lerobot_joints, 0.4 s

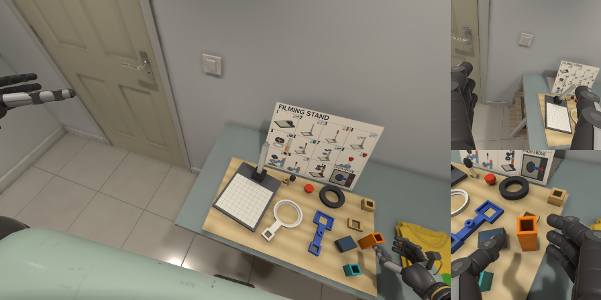R joints -34 33 24 91 -42 7 110, 405 -453 890, 76 33 -56, 40 -92 0, 53, tips 0 -36 145, 23 35 147, 0 35 147, -23 35 147. L joints 45 141 -80 132 19 23 -162, 397 487 1336, 88 -30 -36, -23 -95 23, 126, tips 0 76 145, 23 -74 147, 0 -74 147, -23 -74 147. Torso joints 914. Base. Camera 122 18 1632, 58 15 -80, 25 -97 0
{"right_j1.pos": -33.8, "right_j2.pos": 33.5, "right_j3.pos": 24.5, "right_j4.pos": 91.1, "right_j5.pos": -41.9, "right_j6.pos": 7.5, "right_j7.pos": 109.8, "right_grip.pos": 42, "right_thumb_x.pos": 0.0, "right_thumb_y.pos": -36.0, "right_thumb_z.pos": 145.1, "right_index_x.pos": 23.0, "right_index_y.pos": 34.8, "right_index_z.pos": 146.7, "right_middle_x.pos": 0.0, "right_middle_y.pos": 34.7, "right_middle_z.pos": 146.7, "right_ring_x.pos": -23.0, "right_ring_y.pos": 34.5, "right_ring_z.pos": 146.7, "left_j1.pos": 45.0, "left_j2.pos": 140.5, "left_j3.pos": -80.1, "left_j4.pos": 131.9, "left_j5.pos": 19.3, "left_j6.pos": 23.0, "left_j7.pos": -162.4, "left_grip.pos": 100, "left_thumb_x.pos": 0.0, "left_thumb_y.pos": 75.8, "left_thumb_z.pos": 144.9, "left_index_x.pos": 23.0, "left_index_y.pos": -74.1, "left_index_z.pos": 146.5, "left_middle_x.pos": 0.0, "left_middle_y.pos": -74.1, "left_middle_z.pos": 146.5, "left_ring_x.pos": -23.0, "left_ring_y.pos": -74.1, "left_ring_z.pos": 146.5, "t1.pos": 914.1, "forward.pos": 0.0, "left.pos": 0.0, "turn_left.pos": 0.0}

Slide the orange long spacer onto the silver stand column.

{"right_j1.pos": -28.4, "right_j2.pos": 32.4, "right_j3.pos": 20.0, "right_j4.pos": 84.5, "right_j5.pos": -40.0, "right_j6.pos": 8.1, "right_j7.pos": 106.5, "right_grip.pos": 36, "right_thumb_x.pos": 0.0, "right_thumb_y.pos": -32.9, "right_thumb_z.pos": 144.6, "right_index_x.pos": 23.0, "right_index_y.pos": 31.8, "right_index_z.pos": 146.3, "right_middle_x.pos": 0.0, "right_middle_y.pos": 32.2, "right_middle_z.pos": 146.2, "right_ring_x.pos": -23.0, "right_ring_y.pos": 32.0, "right_ring_z.pos": 146.2, "left_j1.pos": 45.0, "left_j2.pos": 140.5, "left_j3.pos": -80.1, "left_j4.pos": 131.9, "left_j5.pos": 19.3, "left_j6.pos": 23.0, "left_j7.pos": -162.4, "left_grip.pos": 100, "left_thumb_x.pos": 0.0, "left_thumb_y.pos": 75.8, "left_thumb_z.pos": 144.9, "left_index_x.pos": 23.0, "left_index_y.pos": -74.1, "left_index_z.pos": 146.5, "left_middle_x.pos": 0.0, "left_middle_y.pos": -74.1, "left_middle_z.pos": 146.5, "left_ring_x.pos": -23.0, "left_ring_y.pos": -74.1, "left_ring_z.pos": 146.5, "t1.pos": 914.1, "forward.pos": 0.0, "left.pos": 0.0, "turn_left.pos": 0.0}
